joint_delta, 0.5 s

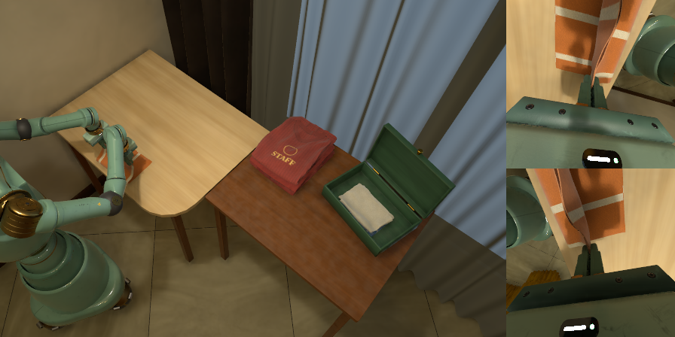R joints 52 11 -53 81 83 -125 0, 503 -72 99, 6 0 -100, 100 5 6, 3. L joints 47 12 -48 86 83 -131 8, 489 84 98, 6 0 -100, -100 -6 -6, 3. Torso joints 369. Base. Camera 97 -1120 1615, 41 34 -84, 66 -75 2

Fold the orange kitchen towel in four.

R527440499300385668313498 L518449522317364658332497 B500500500
